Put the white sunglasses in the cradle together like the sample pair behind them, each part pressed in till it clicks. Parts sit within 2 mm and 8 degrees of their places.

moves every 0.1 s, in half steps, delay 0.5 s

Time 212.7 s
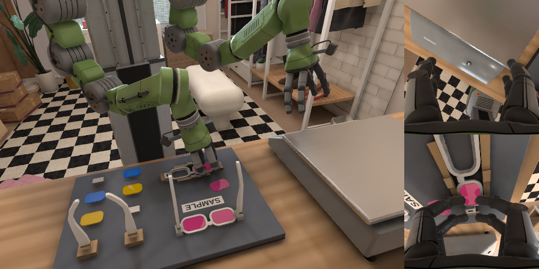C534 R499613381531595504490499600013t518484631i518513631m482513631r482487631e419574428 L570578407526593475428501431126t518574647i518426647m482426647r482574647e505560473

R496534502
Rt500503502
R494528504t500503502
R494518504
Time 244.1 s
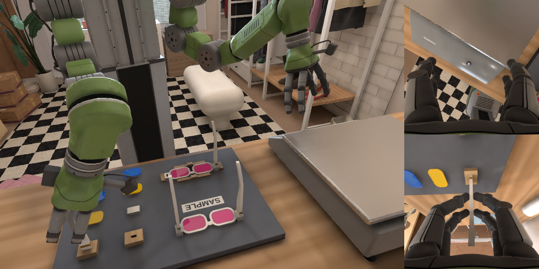C534 R433596321456589488525500403003t518491647i518510647m482509647r482489646e423560398 L570578407526593475428501431126t518574647i518426647m482426647r482574647e505560473

Rt500532479i500458468m500458465r500541466
Rt500530480r500539468
Ri500458468m500459467
hold
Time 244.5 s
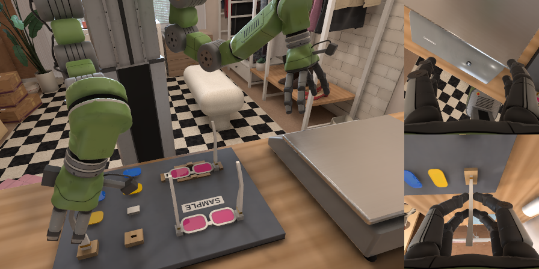C534 R433596321456589489525500403005t518489646i518510647m482506647r482492647e423560398 L570578407526593475428501431126t518574647i518426647m482426647r482574647e505560473

hold
hold
hold
R494500506
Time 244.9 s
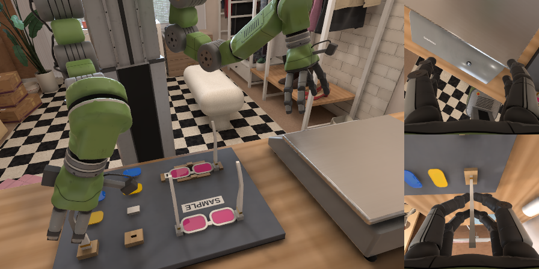C534 R433596321456589488525500403000t518493645i518508646m482504645r482495645e423560398 L570578407526593475428501431126t518574647i518426647m482426647r482574647e505560473

hold
R496500508
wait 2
R496488508
R497476510
R505474522502494498500
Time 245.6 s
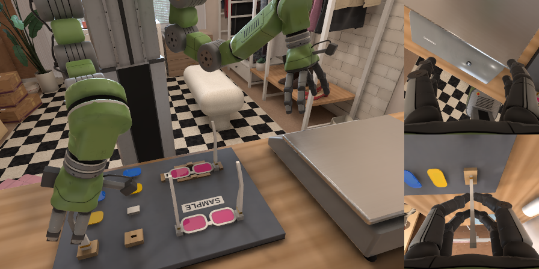C534 R433596321456589489525500403000t518493645i518508646m482504645r482495645e423560398 L570578407526593475428501431126t518574647i518426647m482426647r482574647e505560473

R514476535504486496500
R525482551506474492500
R534484564505462490500
R540486572505448488500
R542486572505440486500
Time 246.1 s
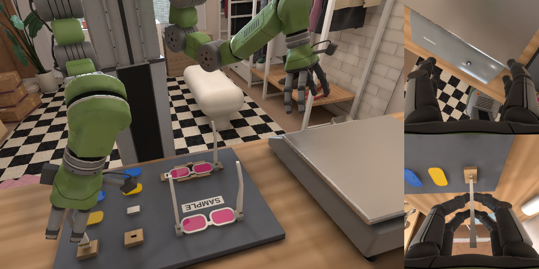C534 R433594321456589488525500403000t518493645i518508646m482504645r482495645e423558399 L570578407526593475428501431126t518574647i518426647m482426647r482574647e505560473

R544484567503434486500
R544482561499432488500
R542488560496432492500
R544496559494432494500
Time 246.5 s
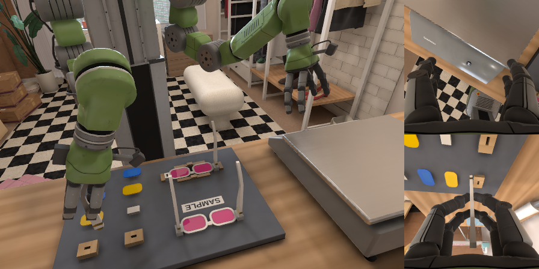C534 R439590329463592484542501409000t518493645i518508646m482504645r482495645e421559406 L570578407526593475428501431126t518574647i518426647m482426647r482574647e505560473

R544502561492434496500
R546506563488434499500
R548510565486436503500
R550516565486442505500
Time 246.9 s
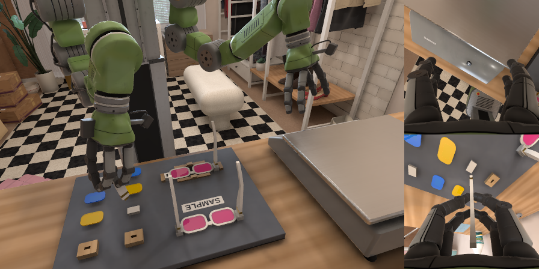C534 R449586342483594472578496438000t518493645i518508646m482504645r482495645e417564418 L570578407526593475428501431126t518574647i518426647m482426647r482574647e505560473

R546520561490452507500
R539526554492464508500
R526530536496478508500t501528481i499458467
R513530521498488506500
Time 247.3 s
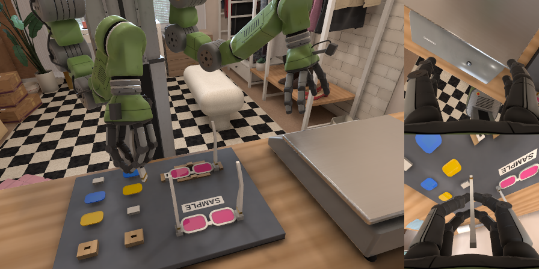C534 R459586354502592461598491483000t518493645i518508646m482504645r482495645e412571429 L570578407526593475428501431126t518574647i518426647m482426647r482574647e505560473

R503518510500494502500
hold
hold
hold
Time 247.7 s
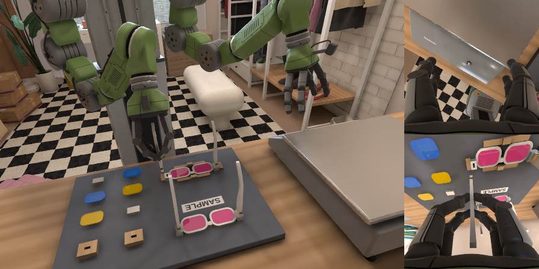C534 R470589366512589456598496519000t518493645i518508646m482504645r482495645e409576436 L570578407526593475428501431126t518574647i518426647m482426647r482574647e505560472

hold
R496504502500498502500
R494506502500496502500
R496506504
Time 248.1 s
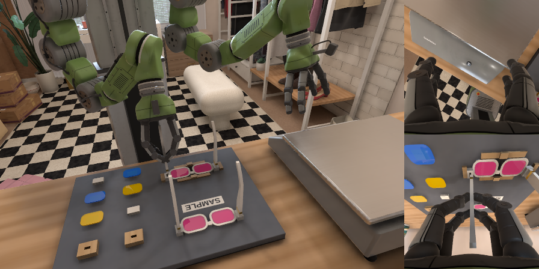C534 R472593368513589456597499525000t519493645i518508646m482504645r482495645e408578438 L570578407526593475428501431126t518574647i518426647m482426647r482574647e505560472

R496506504
R496506504
R496506504
R498508504
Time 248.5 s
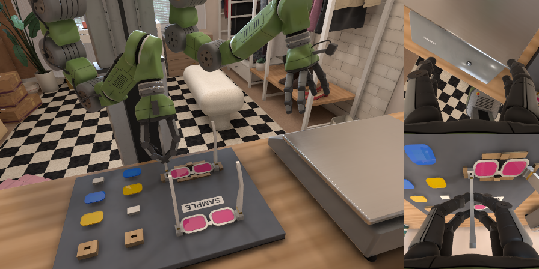C534 R471593368512589457597499526000t519493645i518508646m482504645r482495645e408578438 L570578407526593475428501431126t518574647i518426647m482426647r482574647e505560472

R498508502
R498506502
hold
hold
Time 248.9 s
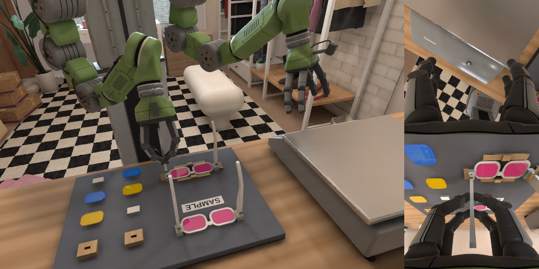C534 R471594368513589457596499527000t519493645i518508646m482504645r482495645e407578438 L570578407526593475428501431126t518574647i518426647m482426647r482574647e505560472

hold
hold
Rt499528482
R496502504
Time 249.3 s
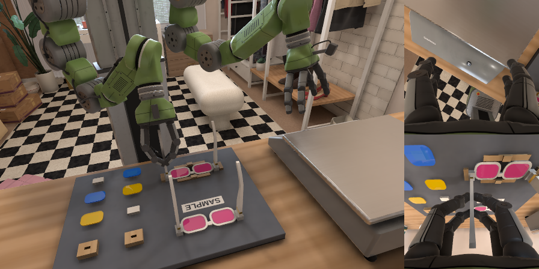C534 R471595368513589457596499527000t519493645i518508646m482504645r482495645e407579438 L570578407526593475428501431126t518574647i518426647m482426647r482574647e505560472

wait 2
R498502504
hold
R498504504
R496510504
R496516504
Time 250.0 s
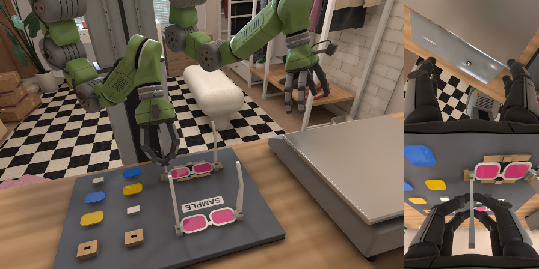C534 R471595368513589457596499527000t518493645i518508646m482504645r482495645e407579438 L570578407526593475428501431126t518574647i518426647m482426647r482574647e505560472

R496518504
R496522504
R496524502
R496526502
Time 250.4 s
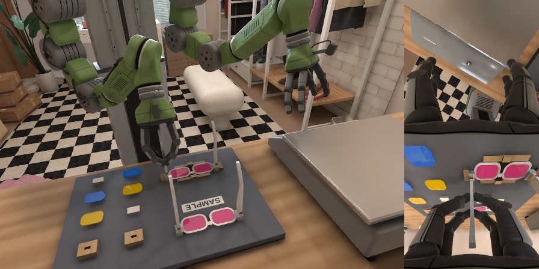C534 R471596368513589457596499527000t518493645i518508646m482504645r482495645e407579438 L570578407526593475428501431126t518574647i518426647m482426647r482574647e505560472

Rt501529480i500459469
R496524504
R496516504
R496508504
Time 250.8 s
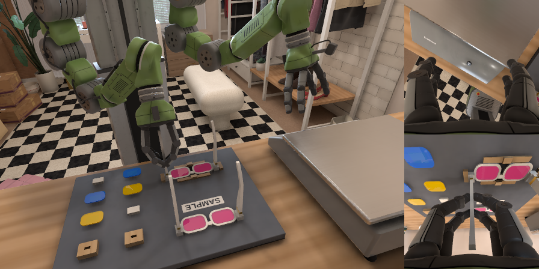C534 R471597369513589456596499527000t518493645i518508645m482504645r482495645e407580439 L570578407526593475428501431126t518574647i518426647m482426647r482574647e505560472

R496502504
R496498504
R496496504
hold
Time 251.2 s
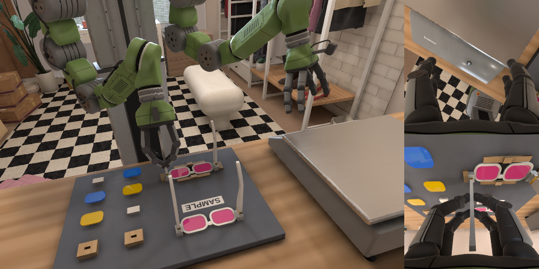C534 R471597368513589457596499527000t518493645i518508645m482504645r482495645e407580438 L570578407526593475428501431126t518574647i518426647m482426647r482574647e505560472

hold
hold
hold
hold
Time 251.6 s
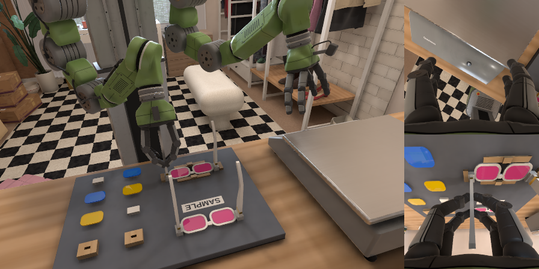C534 R471596368513590457596499527000t519493645i518508645m482504645r482495645e407579438 L570578407526593475428501431126t518574647i518426647m482426647r482574647e505560472

hold
R496504504t500516492i500476487m500477486r500522487
R496508504t500501500i500499500m500499500r500501500
Rt500499500i500501500m500501500r500499500
Rt500499500i500501500m500501500r500499500
Rt500498499i500501499m500501499r500499499
R498500504t500498499i500501499m500502499r500498499
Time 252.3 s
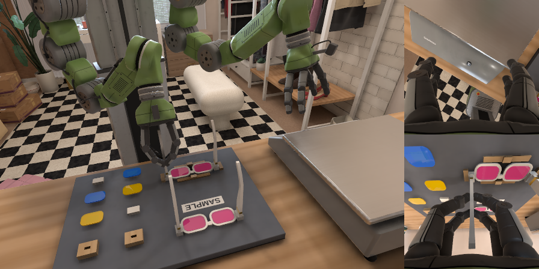C534 R471596369513589457596499527000t519493645i518508645m482504645r482495645e407579438 L570578407526593475428501431126t518574647i518426647m482426647r482574647e505560472

R497486510t500490500i500508500m500511500r500490500
R493472516t500484502i500516501m500517501r500484501
R491462523t500480502i500520501m500521501r500480501
R490456527500498498500t500480501i500520501m500521501r500479501
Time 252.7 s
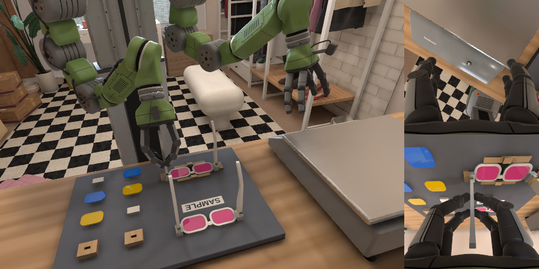C534 R471597369513589457596499527004t519491646i518511646m482507646r482493646e407579438 L570578407526593475428501431126t518574647i518426647m482426647r482574647e505560472

R484446529504496494500t500485500i500515500m500518500r500482500
R476438528507496488500
R461438516507498488500
R448448505507498490500
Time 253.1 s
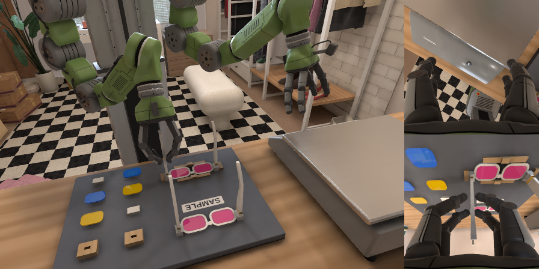C534 R471594370513589457596499527019t519482646i518517646m482515646r482485646e407578439 L570578407526593475428501431126t518574647i518426647m482426647r482574647e505560472

R435462490
R430478476
R428496468e501482486 Le519500475
R430508468502502504500
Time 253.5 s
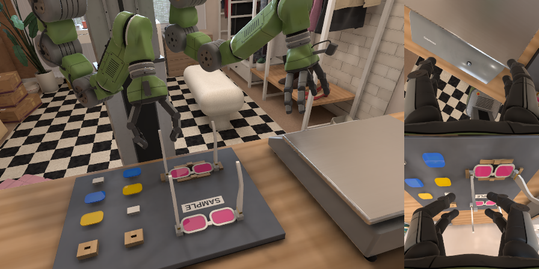C534 R468582375518590459596494529059t519462647i518537647m482536647r482464647e405574440 L570578407526593475428501431126t518574647i518426647m482426647r482574647e505560472

R443510477
R457506489502500502500
R476502495
hold
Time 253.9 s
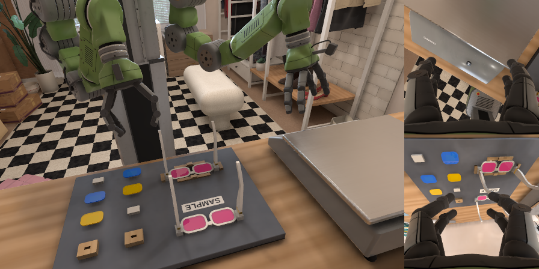C534 R454573371523590463595488530062t519461647i518539647m482539647r482461646e400569442 L570578407526593475428501431126t518574647i518426647m482426647r482574647e505560472

R496502504
hold
hold
hold
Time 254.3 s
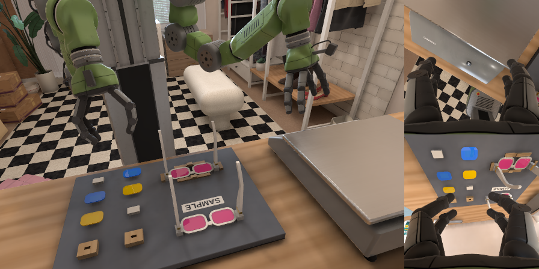C534 R443573366522591464595489529062t519461647i518539647m482539647r482461646e398567443 L570578407526593475428501431126t518574647i518426647m482426647r482574647e505561472

hold
hold
hold
hold
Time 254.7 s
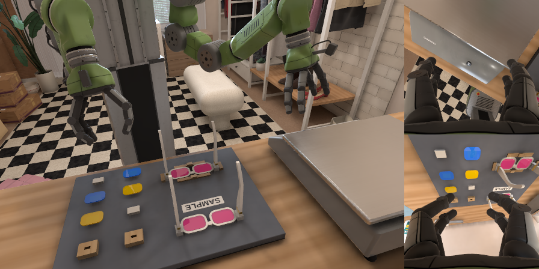C534 R443573366522591464595489529062t519461647i518539647m482539647r482461646e398567443 L570578407526593475428501431126t518574647i518426647m482426647r482574647e505561472

hold
hold
hold
hold
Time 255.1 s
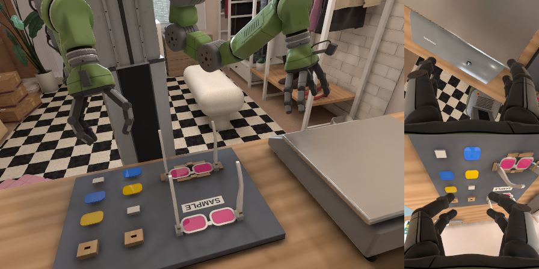C534 R443573366521591464595489529062t519461647i518539647m482539647r482461646e398567443 L570578407526593475428501431126t518574647i518426647m482426647r482574647e505561472

done
